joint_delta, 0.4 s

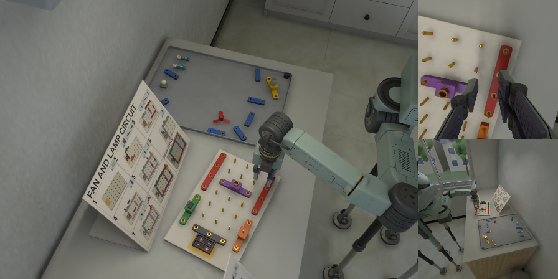R joints -99 101 77 121 74 95 65, 548 241 87, 0 1 -100, -100 -2 0, 28. Torso joints 577. Base. Camera 554 939 1227, 14 -56 -82, -96 -28 3

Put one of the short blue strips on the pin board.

R628545530514474447162500
